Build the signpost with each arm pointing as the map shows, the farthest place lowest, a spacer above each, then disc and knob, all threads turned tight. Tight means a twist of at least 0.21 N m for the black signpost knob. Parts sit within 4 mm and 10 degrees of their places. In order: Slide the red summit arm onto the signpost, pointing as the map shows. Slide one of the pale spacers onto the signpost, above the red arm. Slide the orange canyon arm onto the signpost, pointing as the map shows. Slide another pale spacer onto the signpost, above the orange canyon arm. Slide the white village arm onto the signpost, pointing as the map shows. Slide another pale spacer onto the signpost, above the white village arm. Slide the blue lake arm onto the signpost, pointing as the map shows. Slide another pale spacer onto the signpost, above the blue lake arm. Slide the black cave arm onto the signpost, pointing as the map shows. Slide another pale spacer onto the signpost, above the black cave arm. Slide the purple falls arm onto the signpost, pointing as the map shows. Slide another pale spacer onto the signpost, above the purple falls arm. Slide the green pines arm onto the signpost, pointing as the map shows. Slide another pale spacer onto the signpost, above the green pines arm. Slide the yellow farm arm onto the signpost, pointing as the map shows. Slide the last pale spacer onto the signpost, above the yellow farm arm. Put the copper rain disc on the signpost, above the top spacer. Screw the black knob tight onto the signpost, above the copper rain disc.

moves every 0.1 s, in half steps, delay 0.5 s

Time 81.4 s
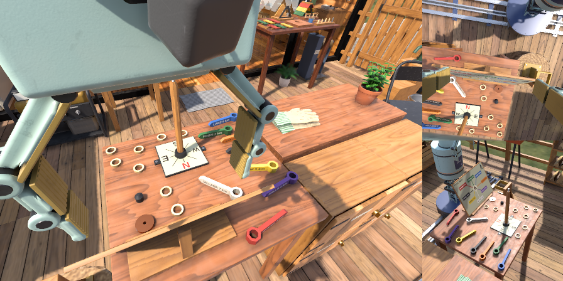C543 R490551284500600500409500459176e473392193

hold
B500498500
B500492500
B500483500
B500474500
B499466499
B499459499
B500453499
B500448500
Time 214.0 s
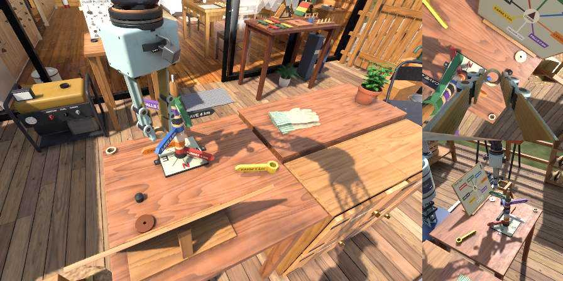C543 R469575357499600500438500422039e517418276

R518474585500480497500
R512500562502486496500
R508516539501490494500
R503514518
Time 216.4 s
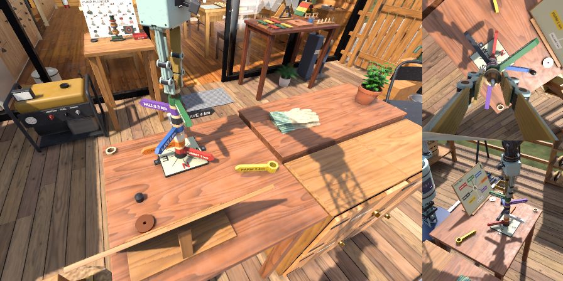C543 R475571394500600499465499406039e518434297

hold
hold
R500482500
R502462499
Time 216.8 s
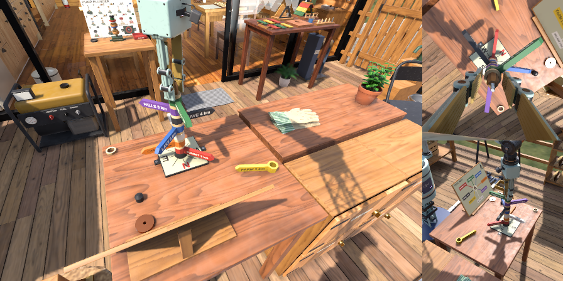C543 R475575394499600500465500406054e518435299

R502446499500498500500
R504446499500496500500
R518454495499494498500
R536470489499490498497
R560500485499488498500
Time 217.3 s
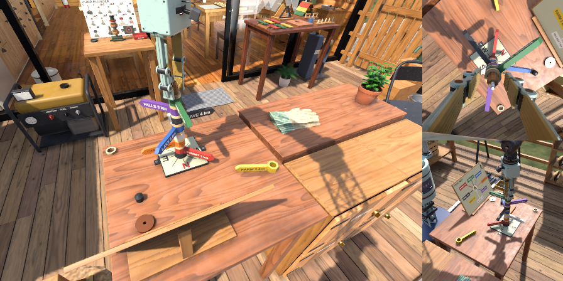C543 R475573394499600500465500406056e518435298

R580526478499488498494
R595550475499490498500
R600562476499490498497
R600570476499490498500
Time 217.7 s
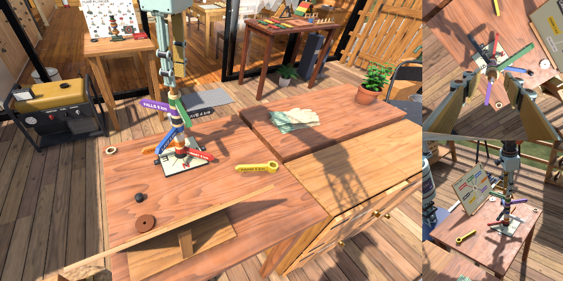C543 R477562393500600500468500405056e521430294

R599578477499490498500
R596582479499490498500
R597582481500490497496
R593584483500490497500
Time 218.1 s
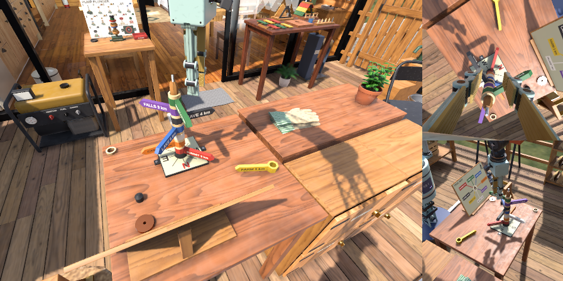C543 R495569388500600500477500403048e529425292

R589586484500490497500
R587592488500488497500
R585594489500486497497
R579596491500486497500
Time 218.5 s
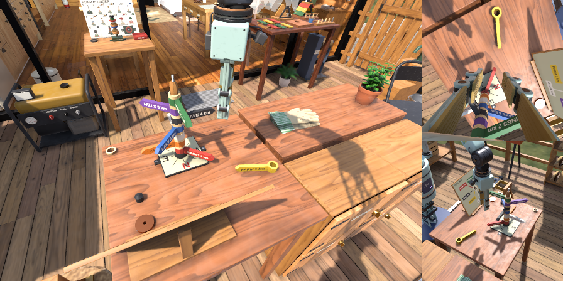C543 R517586383499600500484500401044e538425295

R574598490499486498500
R561592494502486499500
R548580496502488499500
R528558495
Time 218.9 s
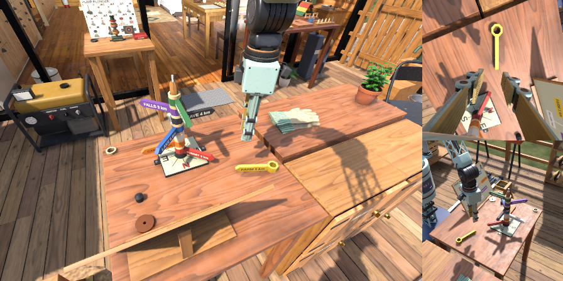C543 R539609379499600500495500400040e550433305

R517538496500496497500
R508516497
hold
R500500500
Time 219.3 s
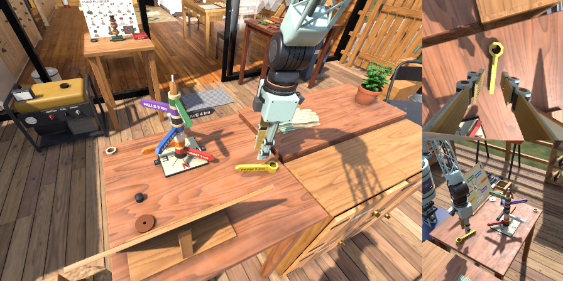C543 R552629377499600499505499400040e558444316

hold
R500502500
R500514500
R498528501
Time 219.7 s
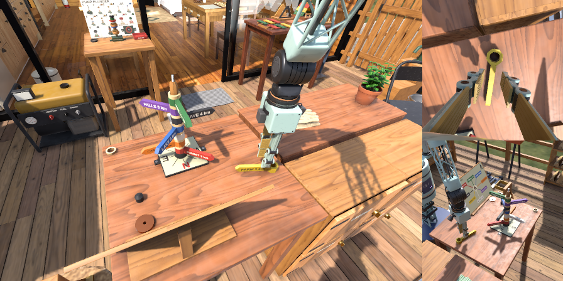C543 R555634377500600499507499400040e559447319

R498540501
R500542500
R501534502
R501524502503500500460
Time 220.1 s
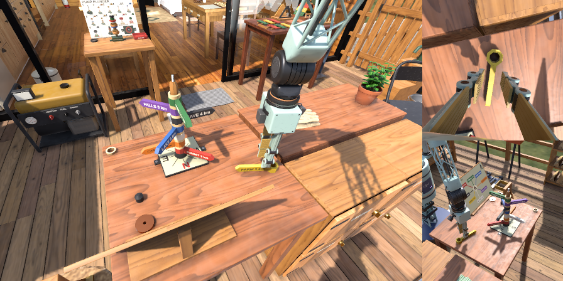C543 R555635377500600500507500400040e558448319

R500510500
R499506498
hold
hold
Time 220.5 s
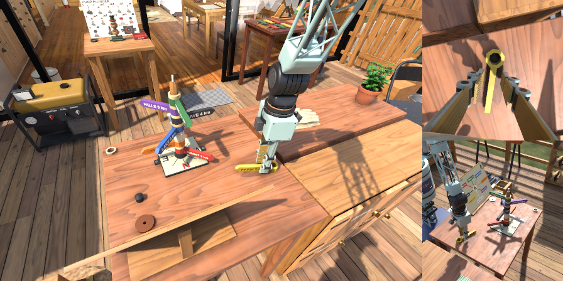C543 R555644377500600499507499400040e558454324

hold
hold
hold
R500482500
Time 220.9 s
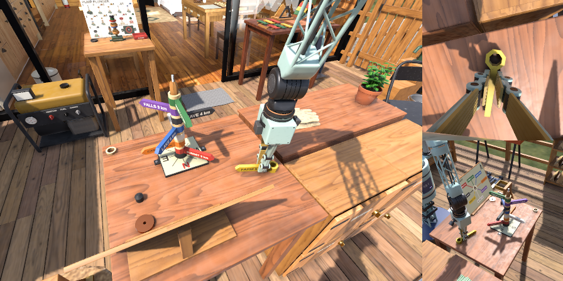C543 R554645377500600500507500400013e558455324

R500462500500502500500
R500444500500506500500
R498436501498514501500
R490420502497528500500
R479406508497542500500
R463394514499554498500
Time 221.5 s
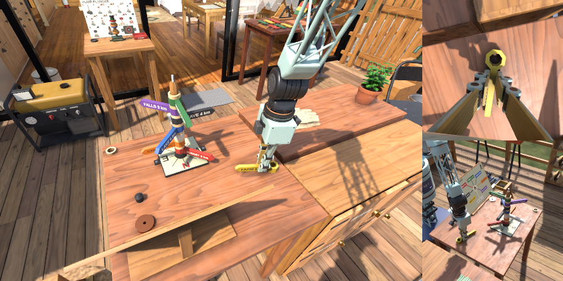C543 R554644377500600500507500400013e558454324

R449388518497560500500
R437388522497562500500
R430396525497562500500
R422402528497560500500
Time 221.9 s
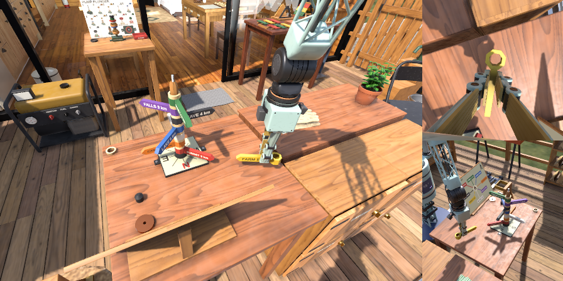C543 R553627377500600501490501400013e557440313

R417404529498558501500
R413408529500558503500
R411410530501556502500
R408412533501556502500
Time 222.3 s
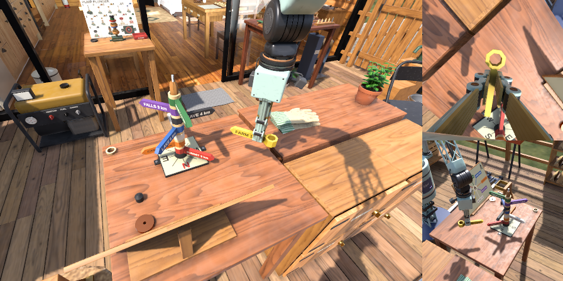C543 R543606381501600500453501412013e552432304

R405414532500556503500
R404418533500554503500
R402422534501554502500
R402426534501554502500
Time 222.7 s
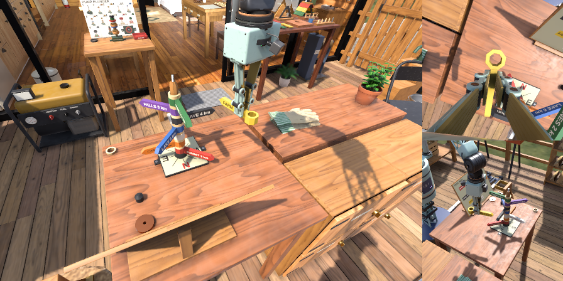C543 R524582388501600499416501446013e542426296

R404434533502554503500
R411452530502548503500
R425472526501542502500
R449496518501530502500
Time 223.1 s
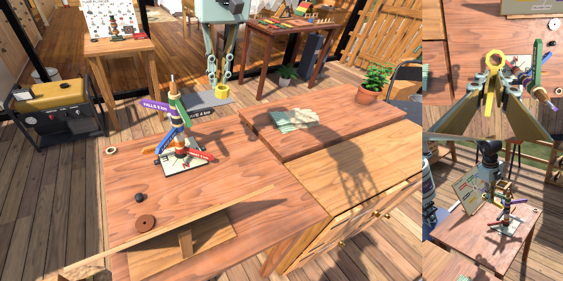C543 R504563395501600499401501485013e533427295

R469512512502520503500
R486512508502510503500
hold
hold
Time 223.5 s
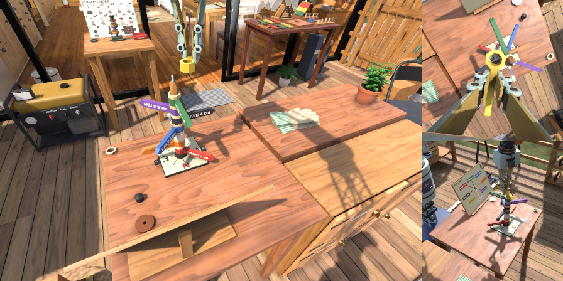C543 R486551401501600499402501520013e526430296

hold
R500518500
R500536500
R500548500500502500500
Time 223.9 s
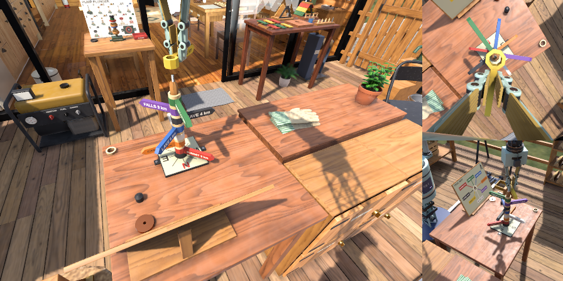C543 R478551404501600500407501536013e521434299

R500548500
R500542500
R500534500
R502526499
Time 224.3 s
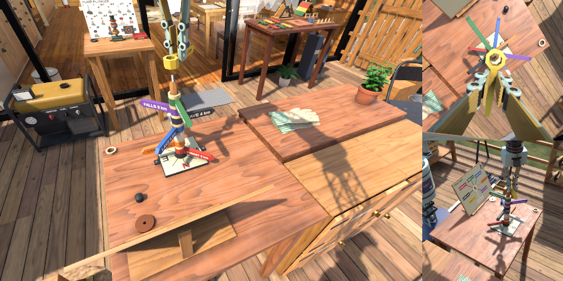C543 R478553404500600500407500536013e521435300

R500526500
R500526500
R500526500
R500524500
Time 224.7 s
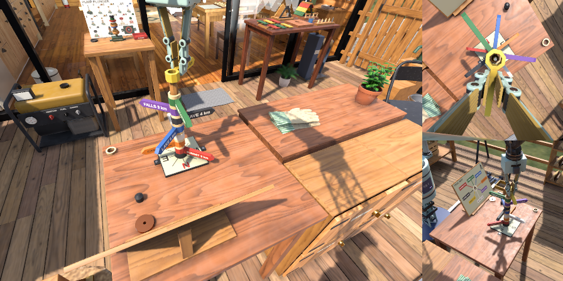C543 R478562404500600500407500537013e521437302

R500520500500500500521
hold
hold
R500498500
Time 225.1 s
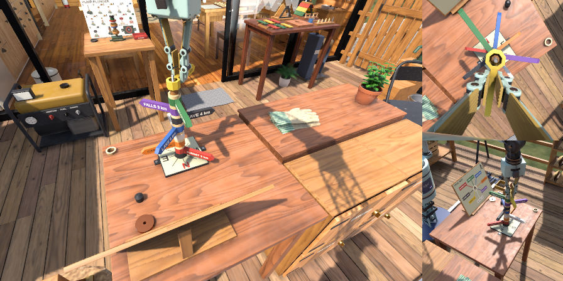C543 R478568404500600500407500537013e520439303

hold
hold
hold
hold
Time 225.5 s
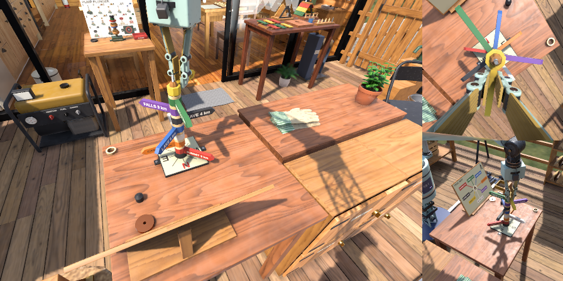C543 R478572404500600500407500537017e520440304

R501482502
R501462504
R499448506500498500500
R493450507500496500503
R472462512502494499500
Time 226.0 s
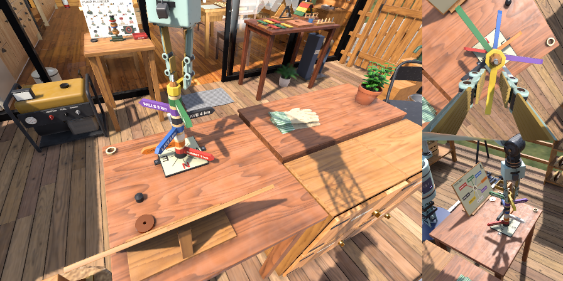C543 R478572404500600500407500537034e520440304

R445478519503492498507
R412502525503494498500
R391522525504496499505
R381538522506498498500
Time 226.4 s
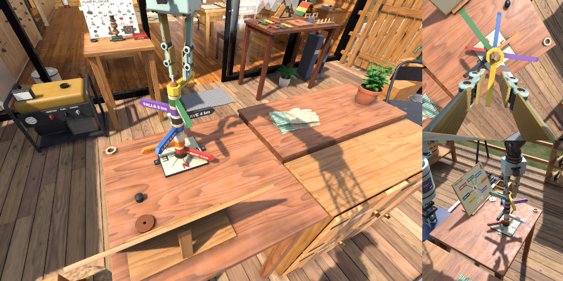C543 R478563405500600500406500535034e520438302

R379552516506500498504
R380564511
R387572503504502502504
R393582494
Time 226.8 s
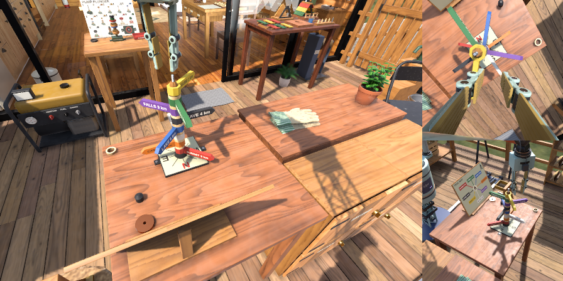C543 R464560409501600502405500531044e514443304

R400592487502502503500
R412600479501504504500
R422606472499504506504
R434610465499502506500
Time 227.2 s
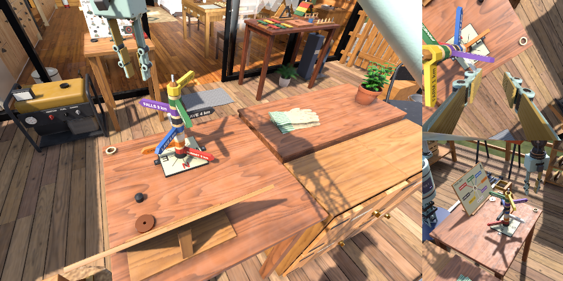C543 R436573413503600504405502532054e494465311

R443616464498502504500
R454620462498502504500
R460620464498500504500
R470608472498500504500
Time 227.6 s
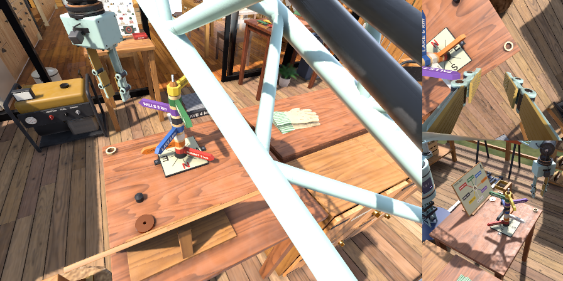C543 R417594408502600503406501534058e481481313

R475596481
R482572488
R487544492
R493520497
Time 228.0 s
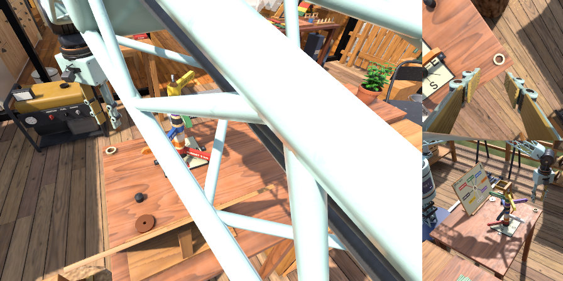C543 R406619401502600500406501535058e473494313

hold
hold
hold
R502520499
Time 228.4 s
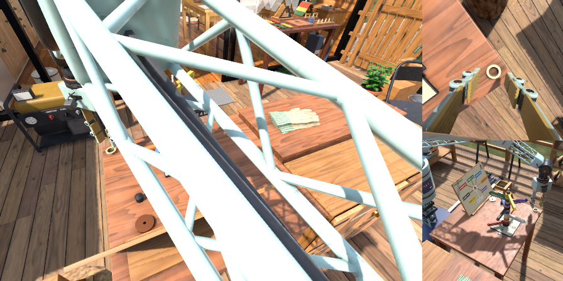C543 R402635398501600499406501535058e469503314

R502540499
R501546502
R501532502501500502460
R500518500501500502460
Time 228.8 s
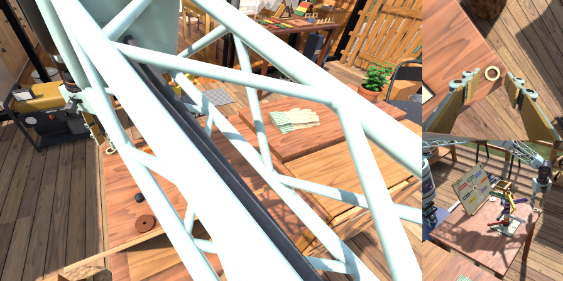C543 R402636398500600500406500535058e469503314

R499508498500500500460
R498502501500500500460
R500498500503500500460
hold
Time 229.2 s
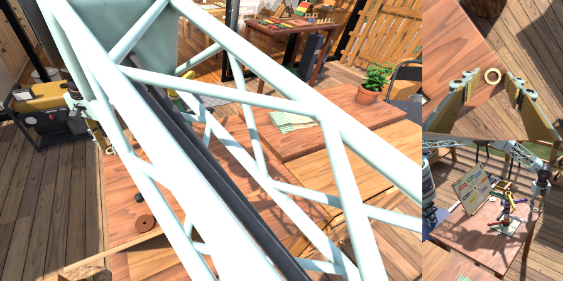C543 R402644398500600500406500535058e468507315

R500498500500500500500
hold
R500502500
hold
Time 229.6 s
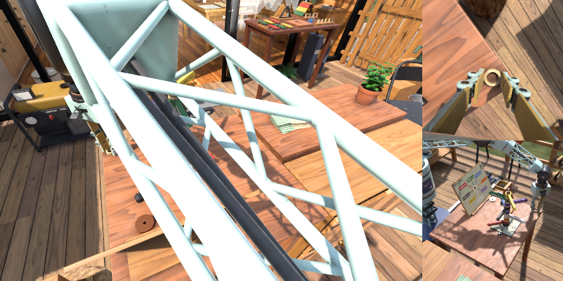C543 R402645398500600500406500535039e468509315

hold
R500480500
R500458500
R502436499
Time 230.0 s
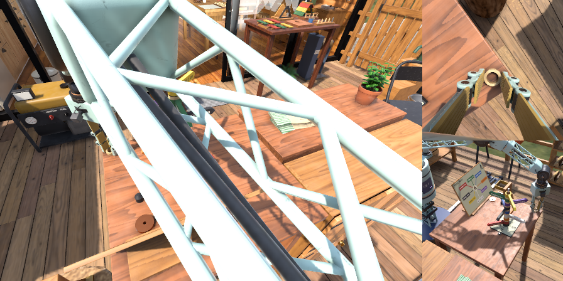C543 R402645398500600500406500535039e468508315

R506430498
R519408499
R535390498
R553382495
R564384494
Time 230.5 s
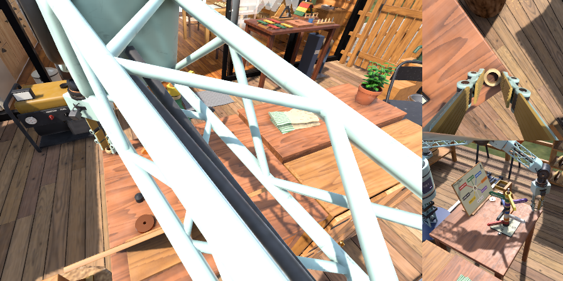C543 R402641398500600501406499535039e468505314

R574386494
R578388497
R581390497
R584394498
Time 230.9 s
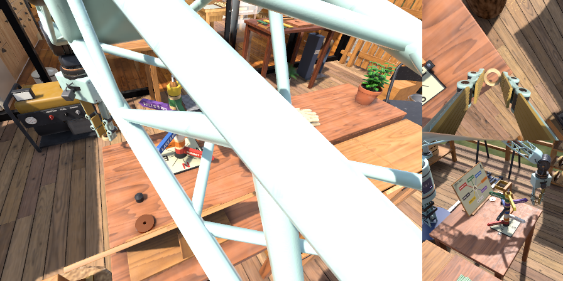C543 R406622397499600501406499535039e473489311

R587394498
R588396500
R589398498
R592400499
